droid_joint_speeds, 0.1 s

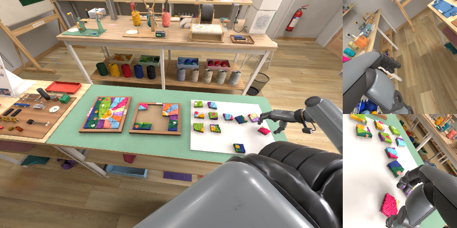R joints -51 48 47 92 98 -62 -56, 179 -683 57, 0 1 -100, 100 10 0, 64, tips 17 7 124, 27 87 125, 6 87 125, -13 41 66. L joints -14 107 14 123 68 -89 102, 483 477 309, 0 1 -100, -39 -92 0, 96, tips 17 13 122, 29 -106 123, 6 -107 125, -18 -107 121. Torso joints 683. Base. Head -31 50. Camera 115 -39 633, 55 -33 -77, -52 -85 0

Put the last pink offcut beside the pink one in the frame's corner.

[-0.10, -0.04, -0.03, 0.09, 0.01, 0.20, 0.09, 0.33, 0.000, 0.000, 0.000, 0.000, 0.000, 0.000, 0.000, 0.000, 0.000, 0.000, 0.000, 0.000, -0.01, -0.06, 0.02, 0.01, -0.04, -0.03, -0.02, 0.00, 0.000, 0.000, 0.000, 0.000, 0.000, 0.000, 0.000, 0.000, 0.000, 0.000, 0.000, 0.000, 0.002, 0.000, 0.000, 0.00, 0.00, 0.00]
